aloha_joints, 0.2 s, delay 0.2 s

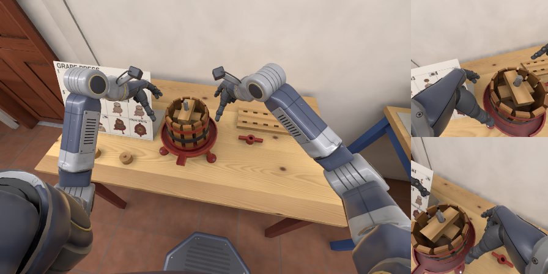R joints 16 59 -61 87 42 -72 53, 554 52 240, -8 40 -91, 98 17 -1, 72, tips 16 -13 123, 16 105 124, 6 43 74, -10 40 66, -21 39 59. L joints 57 40 -44 105 45 -88 27, 517 264 240, 6 -41 -91, -98 -18 1, 96, tips 15 12 123, 23 -105 124, 6 -100 126, -10 -40 66, -22 -39 59. Torso joints 641. Base. Head 10 55. Camera 105 14 691, 56 10 -82, 17 -98 0
[0.990, 0.694, -0.772, 1.829, 0.782, -1.534, 0.466, 1.00, 0.015, 0.012, 0.123, 0.023, -0.105, 0.124, 0.006, -0.100, 0.126, -0.010, -0.040, 0.066, -0.022, -0.039, 0.059, 0.281, 1.026, -1.060, 1.522, 0.742, -1.259, 0.921, 0.74, 0.016, -0.013, 0.123, 0.016, 0.105, 0.124, 0.006, 0.043, 0.074, -0.010, 0.040, 0.066, -0.021, 0.039, 0.059, 0.641, 0.000, 0.000, 0.000, 0.175, 0.960]

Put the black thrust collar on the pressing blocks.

[1.052, 0.687, -0.796, 1.821, 0.794, -1.527, 0.409, 1.00, 0.015, 0.010, 0.124, 0.023, -0.104, 0.125, 0.007, -0.104, 0.125, -0.010, -0.040, 0.066, -0.021, -0.039, 0.059, 0.336, 1.025, -1.064, 1.581, 0.744, -1.296, 0.901, 0.75, 0.016, -0.013, 0.123, 0.016, 0.107, 0.124, 0.006, 0.044, 0.074, -0.010, 0.040, 0.066, -0.021, 0.039, 0.059, 0.641, 0.000, 0.000, 0.000, 0.175, 0.960]
